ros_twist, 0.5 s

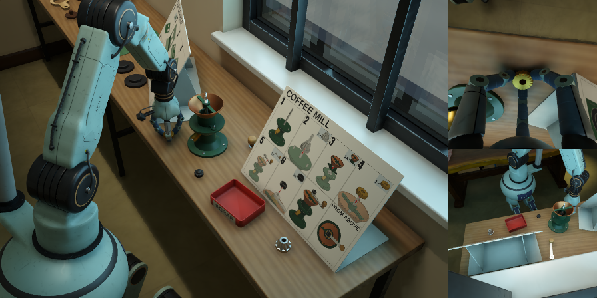R 402 161 14, 0 0 -100, 63 77 0, 30, tips 0 -22 146, 20 12 146, -19 12 146. Camera -315 -752 988, 54 50 -67, 68 -74 -1

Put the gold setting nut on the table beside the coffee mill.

twist: {linear: {x: 0.000, y: 0.000, z: 0.000}, angular: {x: 0.00, y: 0.00, z: 0.00}}
gripper: {position: 0.038}
thumb: {thumb_x: 0.000, thumb_y: -0.039, thumb_z: 0.014}
index: {index_x: 0.046, index_y: 0.029, index_z: 0.020}
middle: {middle_x: -0.047, middle_y: 0.025, middle_z: 0.020}
